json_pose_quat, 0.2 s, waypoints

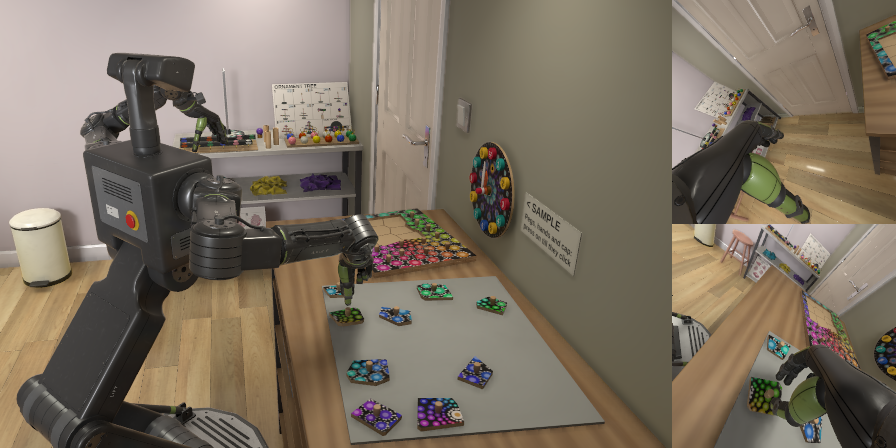R 187 -466 70, 0 0 -100, 77 64 0, 25, tips 15 26 124, 24 66 125, 6 67 125, -10 40 66, -21 39 60. L 411 269 235, 0 0 -100, -100 0 0, 96, tips 15 12 123, 21 -106 124, 4 -106 125, -13 -107 122, -28 -104 102. Base. Camera -719 -1185 748, 70 59 -40, 64 -77 0
{"right": {"position": [0.187, -0.466, 0.070], "rotation": [0.002, -0.424, -0.906, 0.000], "gripper": 0.025, "thumb": [0.015, 0.026, 0.124], "index": [0.024, 0.066, 0.125], "middle": [0.006, 0.067, 0.125], "ring": [-0.010, 0.040, 0.066], "little": [-0.021, 0.039, 0.060]}, "left": {"position": [0.411, 0.269, 0.235], "rotation": [0.001, 0.707, -0.707, 0.000], "gripper": 0.096, "thumb": [0.015, 0.012, 0.123], "index": [0.021, -0.106, 0.124], "middle": [0.004, -0.106, 0.125], "ring": [-0.013, -0.107, 0.122], "little": [-0.028, -0.104, 0.102]}, "base": [0.000, 0.000, 0.000]}

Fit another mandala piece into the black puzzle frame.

{"right": {"position": [0.187, -0.466, 0.062], "gripper": 0.026}}
